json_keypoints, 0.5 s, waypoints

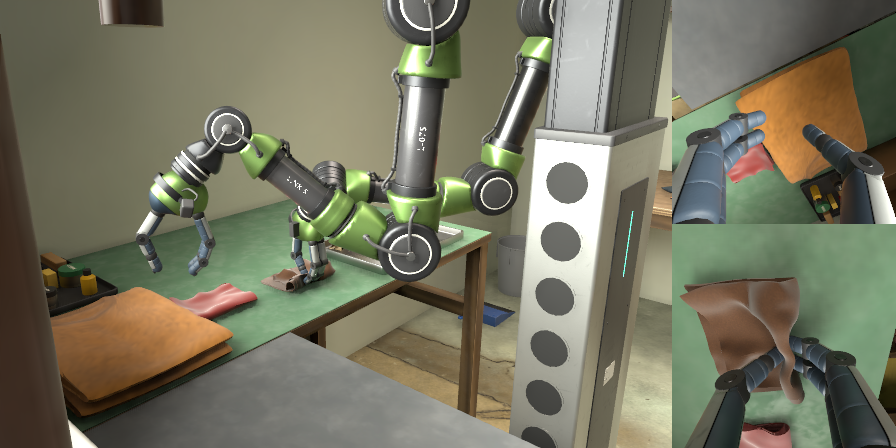R 444 134 25, 2 0 -100, -100 1 -2, 0, tips 0 -7 147, 12 10 148, -12 10 148. L 351 514 187, 7 12 -99, 47 87 14, 40, tips 0 29 145, 12 -28 147, -12 -28 147. Base. Camera -462 975 534, 66 -68 -30, -72 -69 -1
{"right": {"points": [442.2, 134.3, 145.4, 454.3, 133.8, 25.6, 434.3, 134.0, 25.3], "thumb": [0.0, -6.6, 147.2], "index": [11.5, 10.1, 148.1], "middle": [-11.5, 10.1, 147.5]}, "left": {"points": [343.4, 499.7, 305.4, 365.3, 540.4, 190.7, 337.2, 487.9, 182.4], "thumb": [0.0, 29.2, 145.3], "index": [11.5, -27.8, 146.9], "middle": [-11.5, -28.5, 146.7]}, "base": [0.0, 0.0, 0.000]}

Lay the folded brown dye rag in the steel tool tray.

{"right": {"points": [407.8, 96.7, 247.5, 454.0, 89.7, 136.5, 434.6, 92.4, 130.2], "thumb": [0.0, 15.0, 135.4], "index": [11.5, -7.9, 140.2], "middle": [-11.5, -5.8, 140.6]}, "left": {"points": [343.2, 499.6, 305.6, 365.1, 540.2, 190.9, 337.1, 487.9, 182.7], "thumb": [0.0, 29.1, 144.9], "index": [11.5, -27.7, 147.0], "middle": [-11.5, -28.2, 146.7]}}
